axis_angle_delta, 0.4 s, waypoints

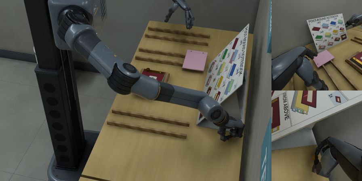R 715 -294 19, 10 -15 -98, 82 57 0, 4, tips 17 30 108, 25 58 109, 6 44 67, -13 41 60. L 436 299 158, -17 -45 -88, -96 27 5, 96, tips 17 12 122, 29 -105 124, 6 -107 125, -18 -107 121. Base. Camera 552 -1443 1288, -14 73 -67, 98 17 -2

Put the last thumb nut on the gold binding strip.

right position: -0.3 0.5 2.7; rotation: 0.82 -0.36 0.44 0.1; gripper: 0.0; thumb: 0.1 0.6 -0.2; index: 0.0 -0.7 -0.3; middle: 0.0 0.1 -0.3; ring: 0.0 0.1 -0.3
left position: 0.0 0.0 0.0; rotation: 0.01 -0.97 -0.23 0.1; thumb: 0.0 0.1 0.0; index: 0.0 0.0 0.0; middle: 0.0 -0.1 0.0; ring: 0.0 0.1 0.0
base: 0.0 0.0 0.0
